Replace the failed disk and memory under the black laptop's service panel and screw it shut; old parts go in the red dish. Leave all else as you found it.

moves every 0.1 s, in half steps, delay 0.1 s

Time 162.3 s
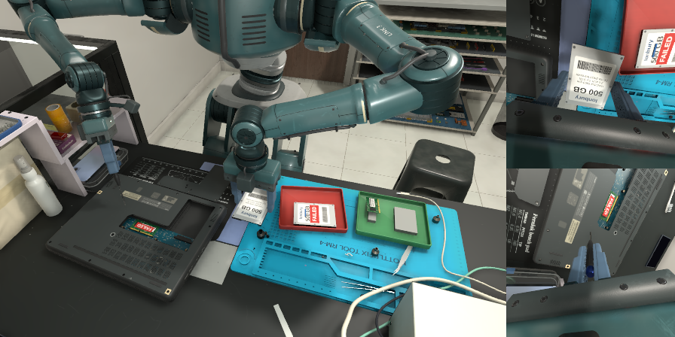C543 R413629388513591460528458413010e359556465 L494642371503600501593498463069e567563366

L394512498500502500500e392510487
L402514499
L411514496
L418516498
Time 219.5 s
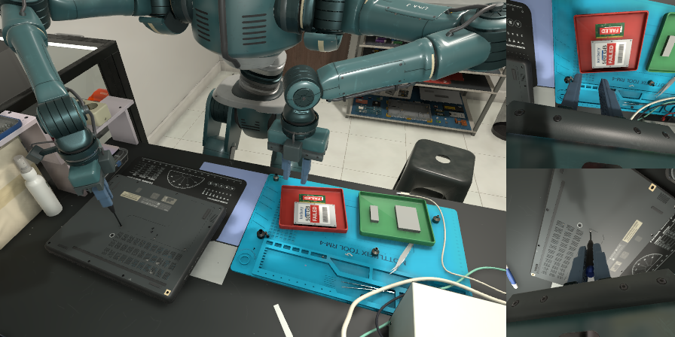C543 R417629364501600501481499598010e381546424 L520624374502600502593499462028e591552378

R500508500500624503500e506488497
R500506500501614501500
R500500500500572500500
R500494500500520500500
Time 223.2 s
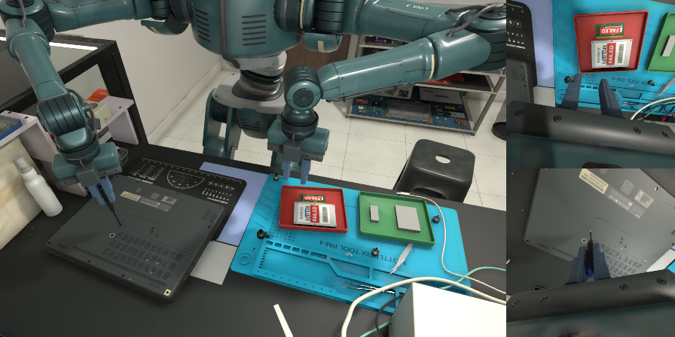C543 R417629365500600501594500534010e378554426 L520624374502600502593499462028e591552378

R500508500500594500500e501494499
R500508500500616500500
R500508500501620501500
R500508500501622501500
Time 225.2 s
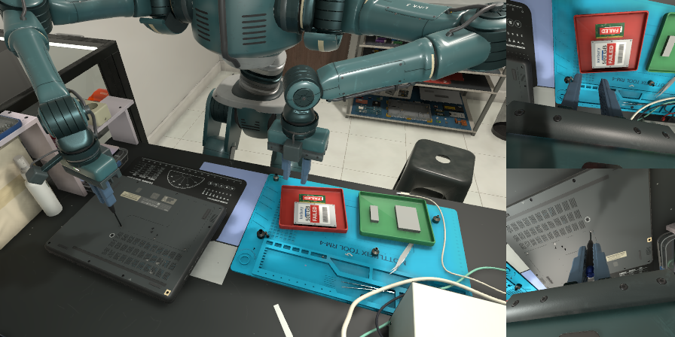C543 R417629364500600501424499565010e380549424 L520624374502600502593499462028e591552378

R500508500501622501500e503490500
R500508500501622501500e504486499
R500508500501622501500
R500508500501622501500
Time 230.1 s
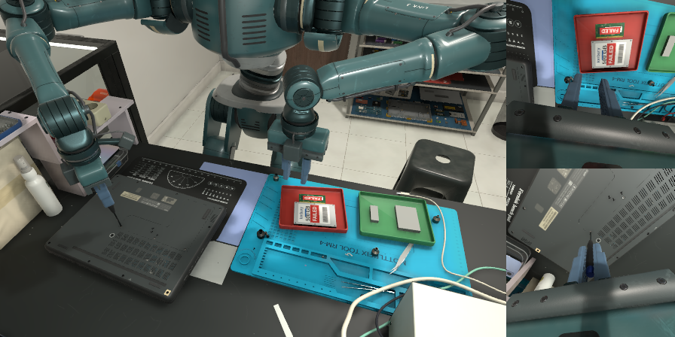C543 R417629364500600501537501407010e379553425 L520624374502600502593499462028e591552378

R500508500500622503500
R500508500500622503500e503494497
R500508500501622501500e503492497
R500508500500622500500
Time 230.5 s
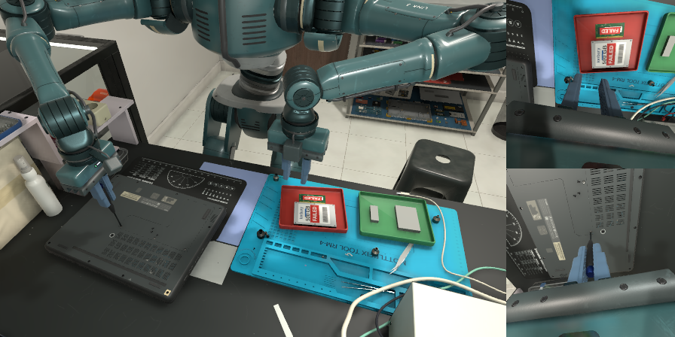C543 R417629364500600501451501413010e379552425 L520624374502600502593499462028e591552378

R500508500500622503500
R500508500500622503500
R500508500501622501500
R500508500500622500500
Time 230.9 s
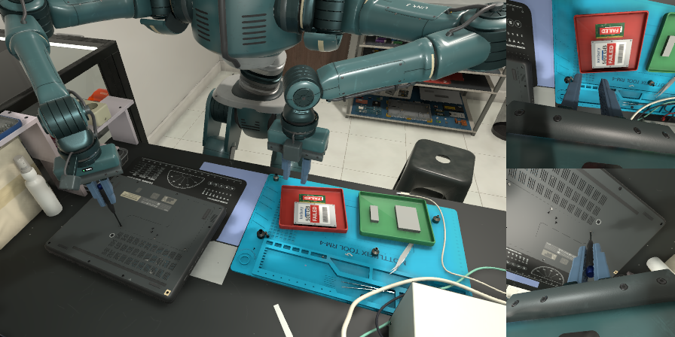C543 R417629364500600501402500483010e379551425 L520624374502600502593499462028e591552378

R500508500501622501500e503494497
R500508500501622501500e504492496
R500508500501622501500e504492496
R500508500501622501500
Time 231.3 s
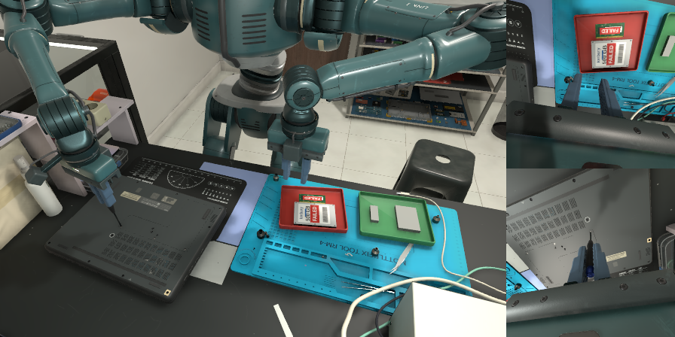C543 R417630364500600501418499557010e380550424 L520624374502600502593499462028e591551378

R500508500500620503500
R500508500500622503500
R500508500501622501500
R500508500500624500500
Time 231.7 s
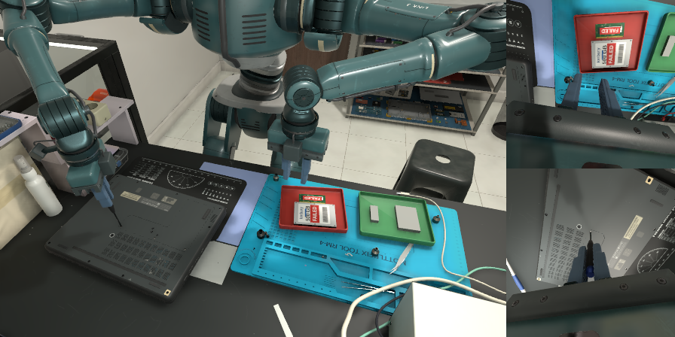C543 R417630364500600501491499600010e380548424 L520624374502600502593499462028e591552378

R500506500500614500500e503486500
R500500500500572500500
R501494499500520500500
R500492500500458500500
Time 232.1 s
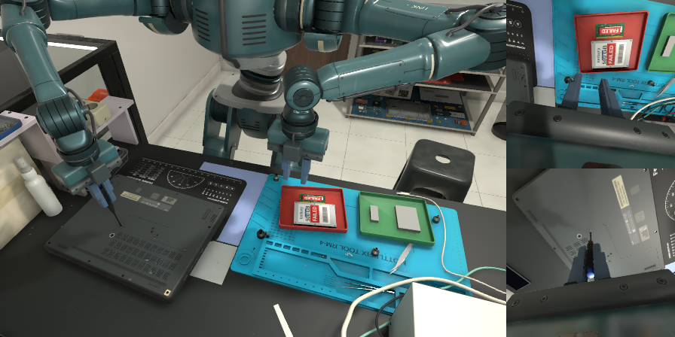C543 R417629364501600501562499578010e381546424 L520624374502600502593499462028e591552378

R500494500499408499500
R500500500499384499500
R500500500499380499500
R500500500499380499500
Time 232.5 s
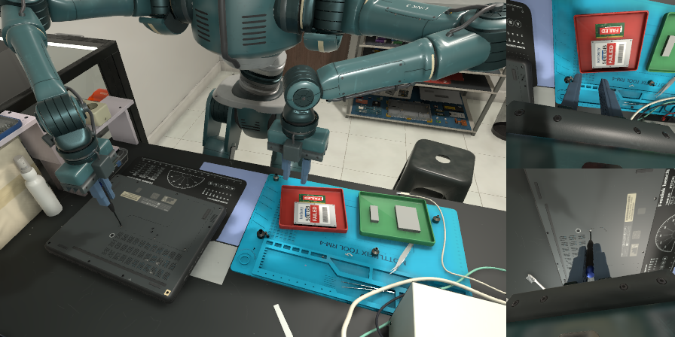C543 R417629364501600501512499599010e380547425 L520624374502600502593499462028e591552378

R500500500499380499500
R500500500499378499500e499504501
R500500500499380499500
R500500500499380499500
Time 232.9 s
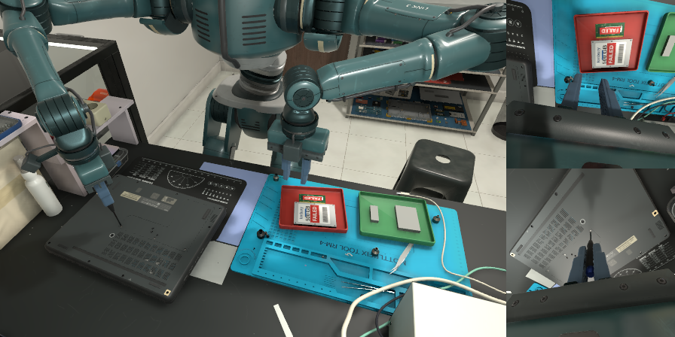C543 R417628364500600501431499572010e380549425 L520624374502600502593499462028e591552378

R500500500499380499500
R500500500499378499500
R500500500499380499500e499502501
R500500500500380497500
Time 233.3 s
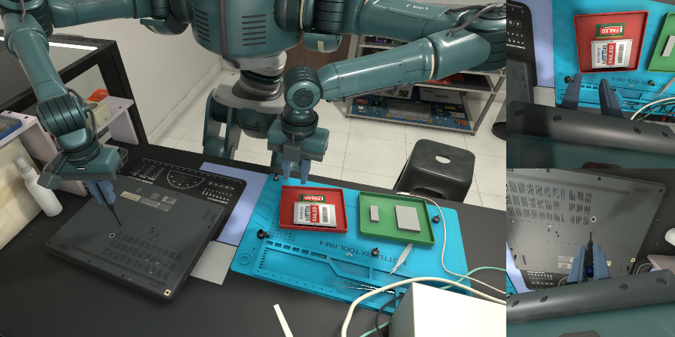C543 R417628364500600501402500481010e379551425 L520624374502600502593499462028e591552378

R500500500500378497500
R500502500499380499500
R500500500499380499500
R500500500499378499500e500500500
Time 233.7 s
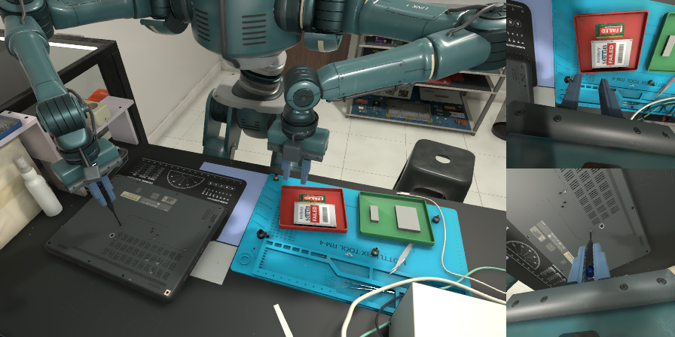C543 R417629364500600501453501412010e379553426 L520624374502600502593499462028e591552378

R500500500500380497500
R500500500500380497500
R499500501499380499500
R500500500499380499500
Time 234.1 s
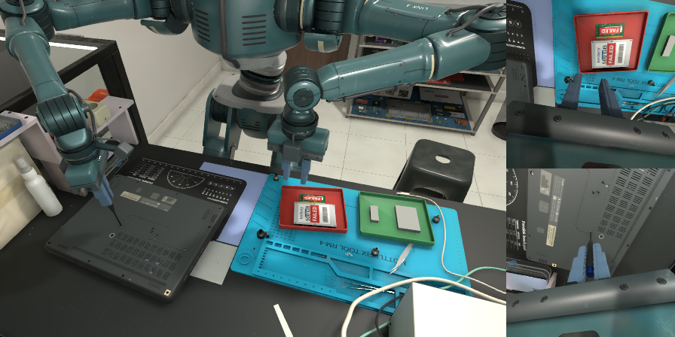C543 R417629364500600501539501408010e378553426 L520624374502600502593499462028e591552378

R500500500499380499500e500500500
R500500500499380499500
R500500500499380499500
R500500500500378497500
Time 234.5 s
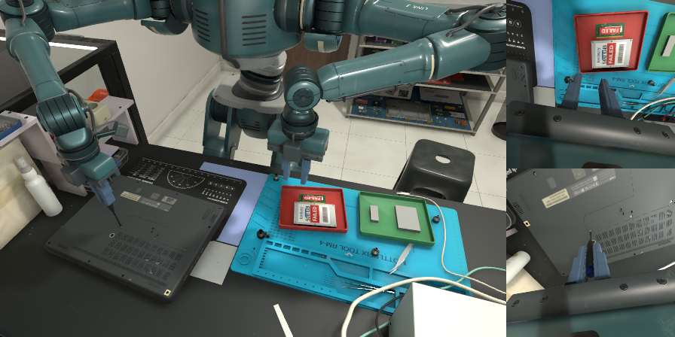C543 R417628364500600500592500461010e378554426 L520624374502600502593499462028e591552378

R500500500500386497500
R500500500499430499500
R500500500499474501500
hold
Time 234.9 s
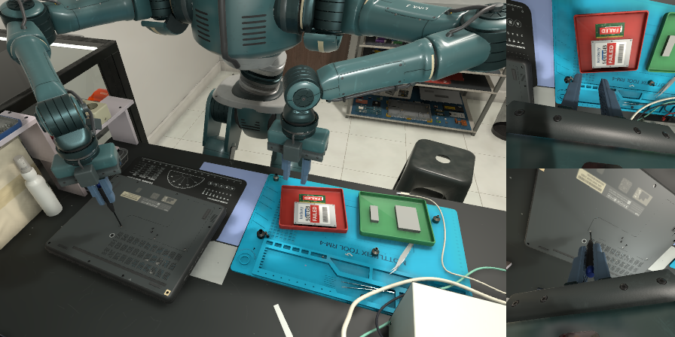C543 R417629364501600501594499535010e378555426 L520624374502600502593499462028e591552378

hold
R500508500e501498499
R500514500500508500500e505500493
R500512500501550501500e504498496
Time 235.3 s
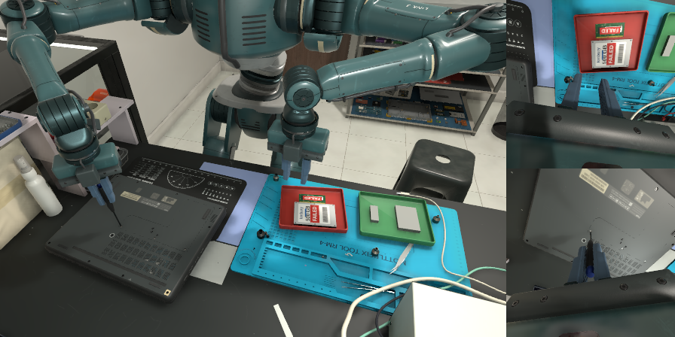C543 R417630364500600501594500535010e378555426 L520624374502600502593499462028e591551378

R500508500501594501500
R500508500500616500500
R500508500500622500500
R500508500500622500500
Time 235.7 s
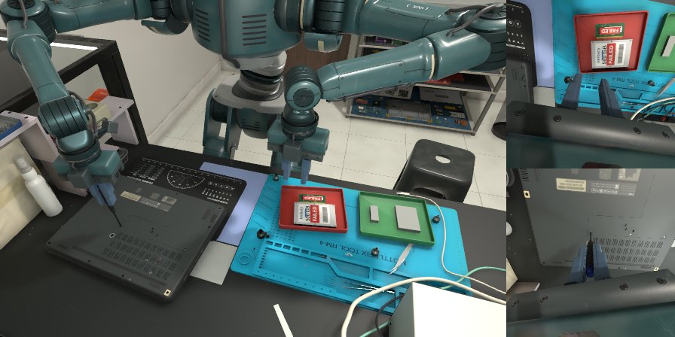C543 R417630364500600501595500469010e378554426 L520624374502600502593499462028e591552378

R500508500501622501500
R500508500501622501500e501498499
R500508500500622500500e500496500
R500508500499622501500e500496500
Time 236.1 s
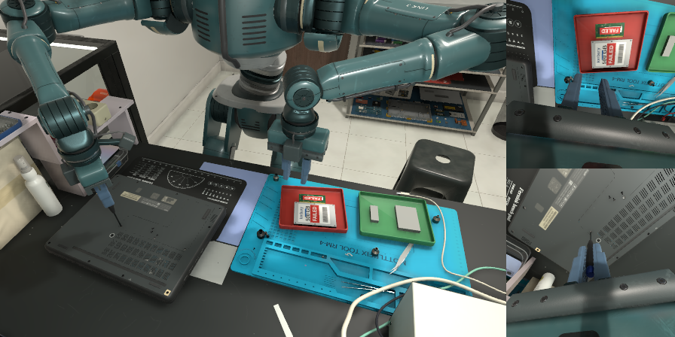C543 R417630364500600501537501407010e379554425 L520624374502600502593499462028e591552378

R500508500500622503500e501498499
R501508499501622501500e503496497
R500508500500624500500
R500508500499624501500
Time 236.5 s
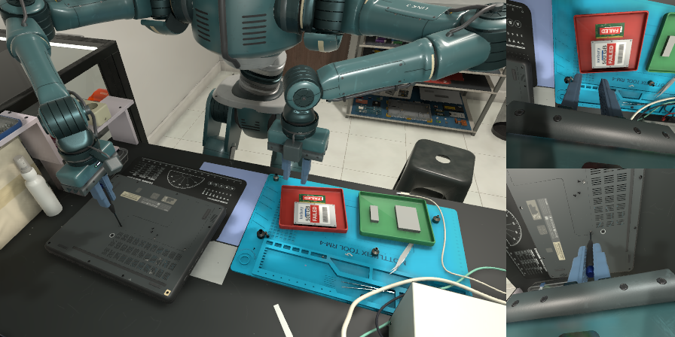C543 R417630364500600501461501408010e379553425 L520624374502600502593499462028e591552378

R501508499500622503500
R500508497501622501500
R499508499499622501500
R500508500499622501500
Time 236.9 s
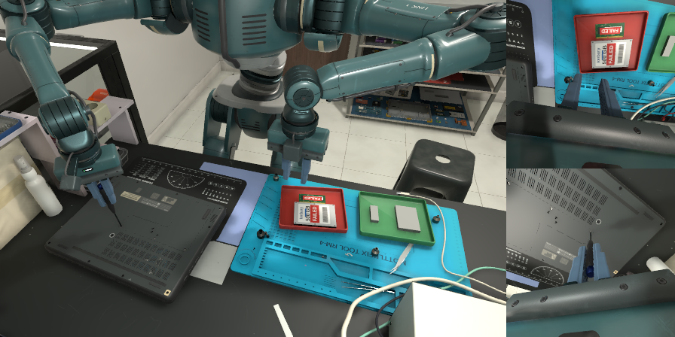C543 R417630364500600502404500472010e379552425 L520624374502600502593499462028e591552378

R500508500500622503500e504490496
R499508499501622501500
R499508499501622501500
R500508500500622503500
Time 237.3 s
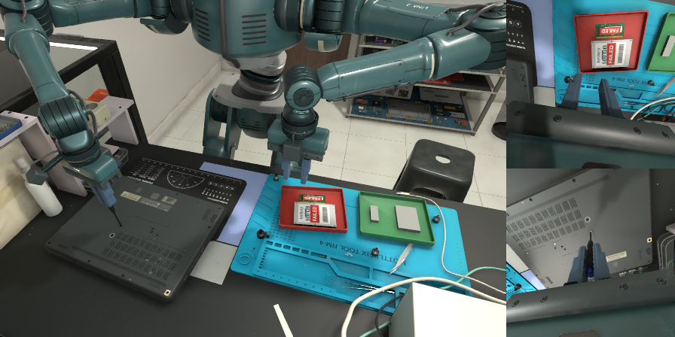C543 R417630364500600502424499565010e380550424 L520624374502600502593499462028e591552378

R500508500500624503500
R500508500499622501500
R499508499500620500500
R499508499500622500500e504492496
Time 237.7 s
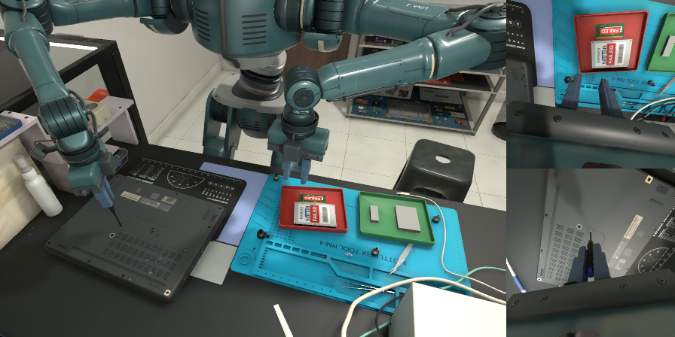C543 R417630364500600501492499600010e380549424 L520624374502600502593499462028e591552378

R500506500501616501500
R500500500500574503500
R500492500499520501500
R500492500499456499500
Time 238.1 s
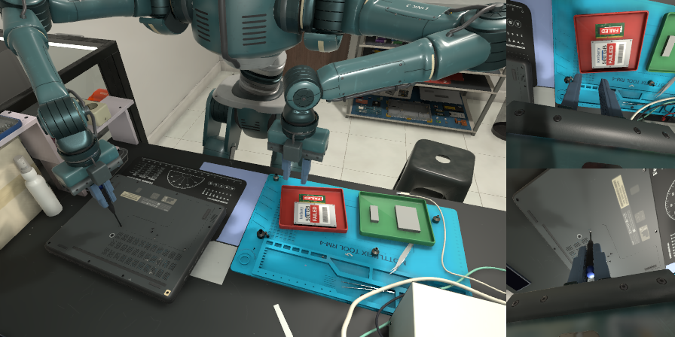C543 R417629364500600501562499578010e381547424 L520624374502600502593499462028e591552378

R500494500500408497500
R500500500500386497500
R499500499499382499500
R500500500499378499500
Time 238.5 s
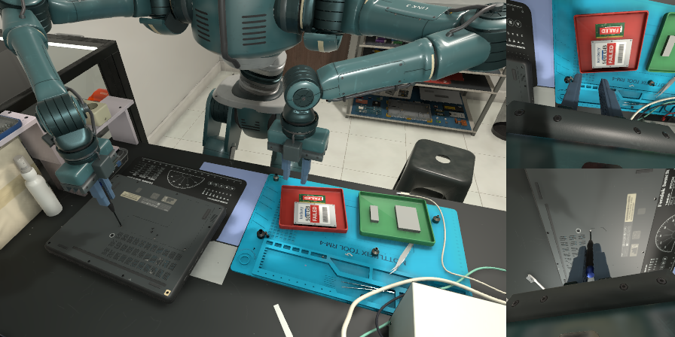C543 R417629364501600501501499600010e380549425 L520624374502600502593499462028e591552378

R500500500499378499500e500500500
R500502500499380499500
R501500499499380499500
R500500500499378499500
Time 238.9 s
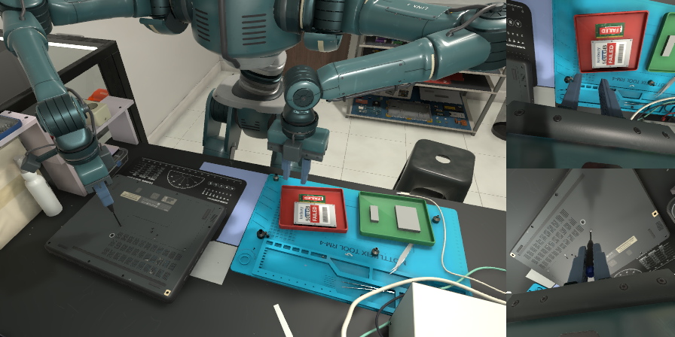C543 R417628364500600501431499572010e380549425 L520624374502600502593499462028e591552378

R500500500499380499500
R500500500499380499500
R500500500500380497500
R500500500500380497500e500502500
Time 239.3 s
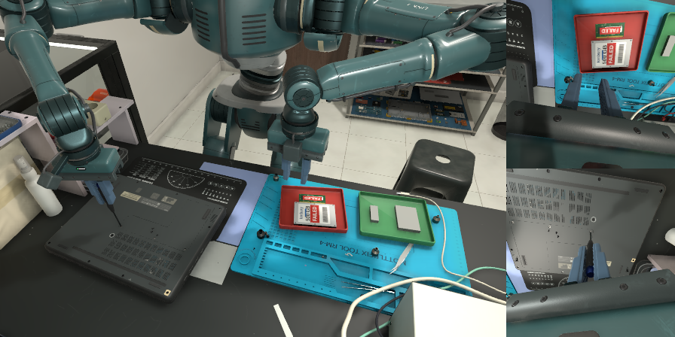C543 R417628364500600501402500480010e379552425 L520624374502600502593499462028e591552378

R500500500499380499500
R500500500499378499500
R499500501499380499500
R500500500499382499500
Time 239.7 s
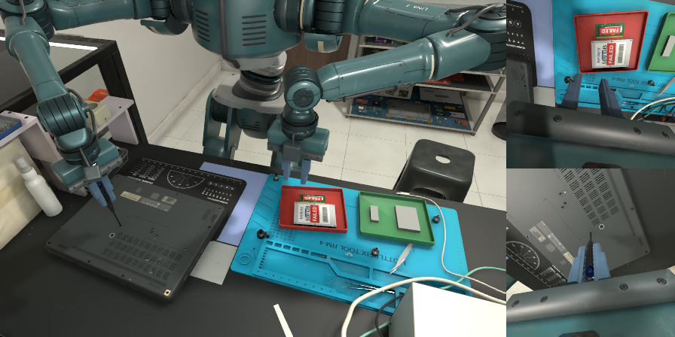C543 R417629364500600501444501417010e379553426 L520624374502600502593499462028e591552378

R500500500499380499500e500498500
R500502500499380499500
R500500500500378497500
R501500501501380499500
